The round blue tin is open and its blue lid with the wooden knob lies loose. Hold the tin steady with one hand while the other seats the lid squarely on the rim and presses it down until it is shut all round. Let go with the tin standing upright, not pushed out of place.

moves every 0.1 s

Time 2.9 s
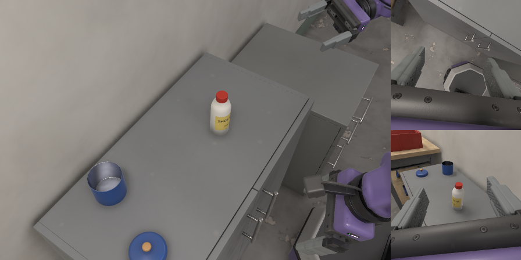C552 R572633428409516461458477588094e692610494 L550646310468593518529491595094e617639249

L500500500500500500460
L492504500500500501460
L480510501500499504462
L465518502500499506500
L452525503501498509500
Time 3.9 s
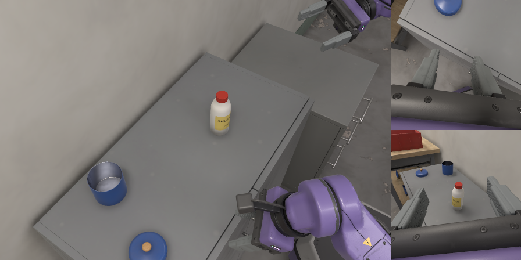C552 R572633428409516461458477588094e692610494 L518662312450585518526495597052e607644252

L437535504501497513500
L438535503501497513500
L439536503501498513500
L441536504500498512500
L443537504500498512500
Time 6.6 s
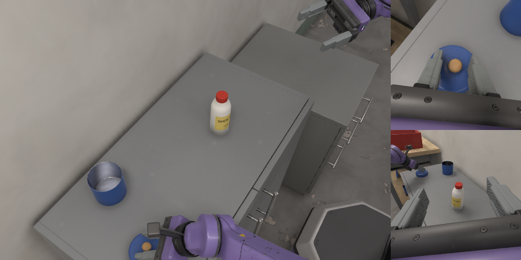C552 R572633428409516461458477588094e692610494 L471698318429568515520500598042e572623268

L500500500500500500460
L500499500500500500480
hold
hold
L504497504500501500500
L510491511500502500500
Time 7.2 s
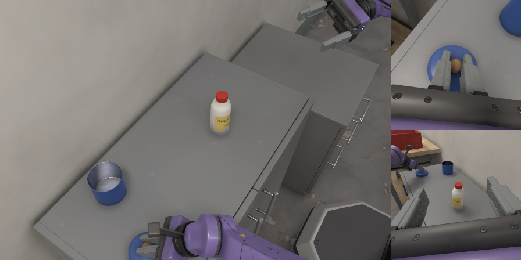C552 R572633428409516461458477588094e692610494 L471698318428568515521500598020e573623267

L520488522500504500500
L529487533500506500500
L537489542500507500500
L542492547500509500500
L544494550500509500500
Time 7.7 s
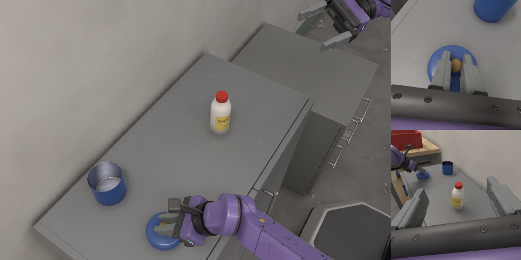C552 R572633428409516461458477588094e692610494 L482694331430568520528500596020e577626264

L545496551500510500500
L545498552500510500500
L545500552500510499500
L545501551500510499500
L545502551500510500500
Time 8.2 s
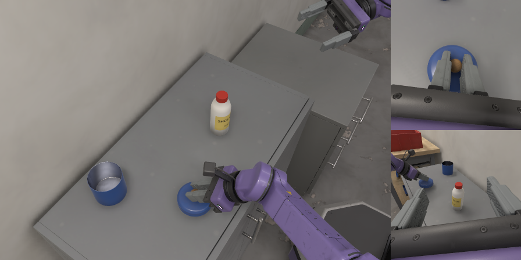C552 R572633428409516461458477588094e692610494 L501693351433568530541500591020e574623266

L546503551501510500500
L546505551501510500500
L543507548501510499500
L539509544500509500500
L532510536500507500500
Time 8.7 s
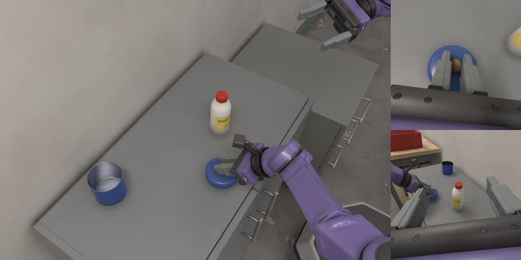C552 R572633428409516461458477588094e692610494 L518695371438568539553500585020e564616278

L524511527
L515510517
L508507508
hold
hold
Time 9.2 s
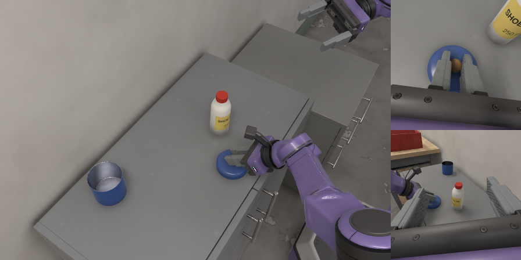C552 R572633428409516461458477588094e692610494 L525698379439568541556500583020e559614286

hold
hold
R500500500500500500460 L500501500500500499540
R500500500500500500460 L500501500500500499540
R500500500500500500462 L500501500500500500540
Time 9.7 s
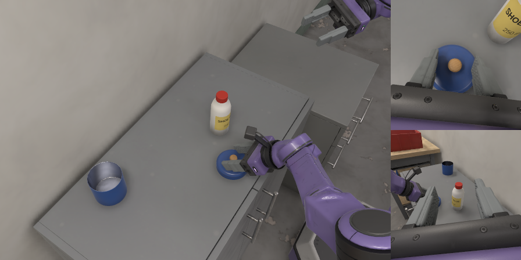C552 R572633428409516461458477588054e692610494 L525699379439568541556500583060e559614286

L500500500500500500539
hold
L500499500
R499501498 L500497499
R494508491500501497500 L499485497
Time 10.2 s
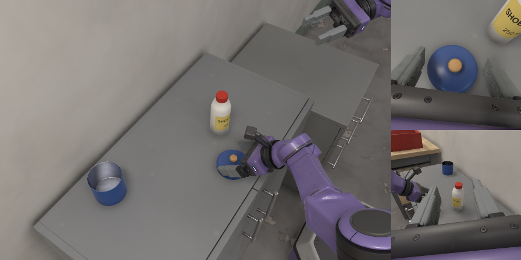C552 R572634428409516461458477588052e692610494 L525698378439568541556500583094e559614286

R487517481500502494500 L497471494500500501500
R479528469500504490500 L486458486501499503500e521501467
R474536460500505487500 L473454478503498505500e529511456
R471541455500506485500 L457459471504497507500
R469543453500506484500 L446469468505497508500
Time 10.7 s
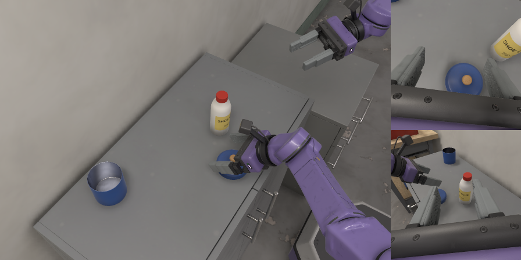C552 R563646414411529465460484590052e673604490 L516682371435563542554500584094e567616274

R468544453500507484500 L439482467505497508500
R468545454500507484500 L435491467505497508500
R468545455500507484500 L433499468505497508500
R468545455500506484500 L432503469505497509500
R469545457500506484500 L433508471505497509500
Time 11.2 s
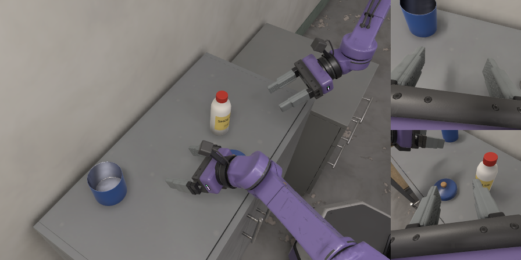C552 R550664396417549473466493594052e644601473 L489680358427553543550500586094e572620268

R469544459500506485500 L435511475504498508500e484498516
R475537467500505488500e469506462 L447512483504498506500e486510515
R481528476500504491500e474506462 L461511490503499505500e491521510
R486520484500503493500e487502478 L472509494502499504500e496527505
R488517487500502494500e486504475 L477507494502499503500e498529504
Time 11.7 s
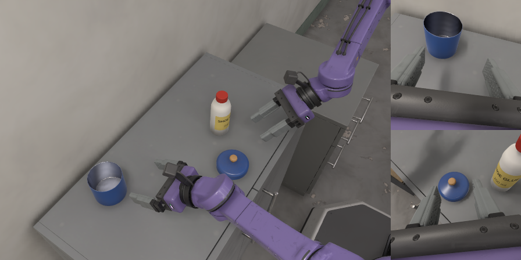C552 R541677385424561478471497596052e630604455 L470684352422545544549501587094e567624273

R488516487500502495500 L478507494502499503500e498527505
R487519487500502494500 L475510495502499503500e497531508
R484523487500503494500 L470512498502498504500e496536513
R484522489500502493500 L471513499502498504500e496537515
R488516493 L480510500e498528512
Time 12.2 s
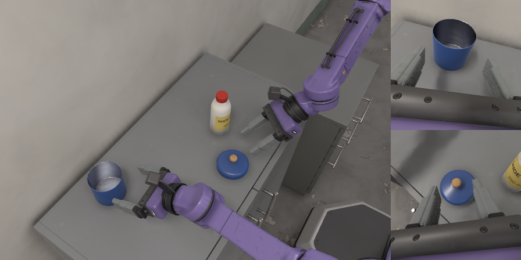C552 R534686379429567480473500596052e624608445 L459688351419540543547501588094e566637277

Le501514505
hold
L501499501
hold
hold
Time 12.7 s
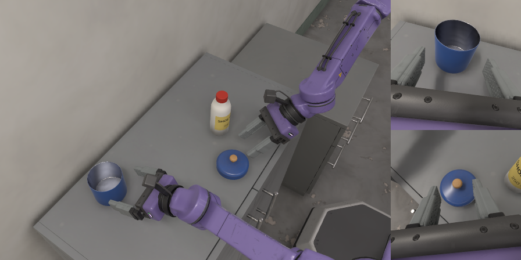C552 R534687379430568480473500596052e623609443 L458689351419539543547501588094e566641279

hold
R495505499500501500490 L494507503
R490511497 L487514507
R485518496 L477521513e488521529
R483522495 L470524516e486523538
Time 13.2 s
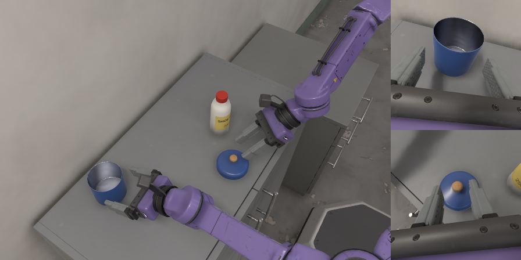C552 R530690378429568481474500597042e622612441 L453694353419539543547500588094e564644283

R483521496e494526489 L468523517e485520543
R486519496e496528492 L470518516e485513544
R490516497e498525496 L476513514
R492513498 L481508511
R495508498 L488504507
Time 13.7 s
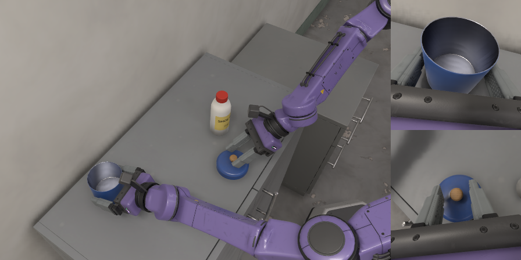C552 R525698377430568481474500597042e620622437 L443701359419539543547500588094e558649299

hold
hold
hold
hold
hold
R500500501500500500460 L500500500501500500481
